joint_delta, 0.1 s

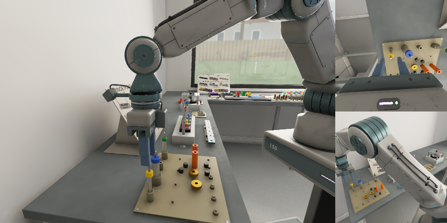R joints -16 44 -15 76 12 63 19, 665 76 136, -1 0 -100, -34 -94 0, 35. Torso joints 490. Camera 679 421 338, -17 -95 -26, -98 18 -1

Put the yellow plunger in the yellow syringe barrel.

R501511503504502485499500
